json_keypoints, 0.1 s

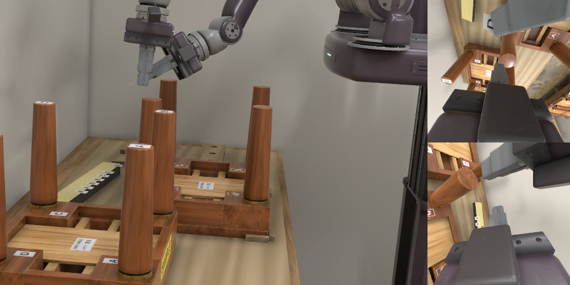R 563 193 1171, 74 48 -46, 53 -1 85, 0. L 554 278 1174, 7 13 -99, -100 0 -7, 0. Base. Camera 329 1748 1391, 5 -97 -22, -100 -6 6
{"right": {"points": [473.8, 135.2, 1226.1, 557.7, 193.0, 1162.1, 568.4, 192.8, 1179.0]}, "left": {"points": [545.7, 262.2, 1293.1, 544.1, 277.5, 1173.7, 564.0, 277.5, 1175.1]}, "base": [0.0, 0.0, 0.000]}

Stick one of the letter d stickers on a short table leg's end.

{"right": {"points": [441.1, 179.0, 1222.8, 525.7, 237.6, 1160.3, 536.1, 237.5, 1177.4]}, "left": {"points": [551.3, 256.7, 1291.7, 549.7, 272.0, 1172.2, 569.7, 272.1, 1173.7]}, "base": [-0.1, -0.1, 0.000]}
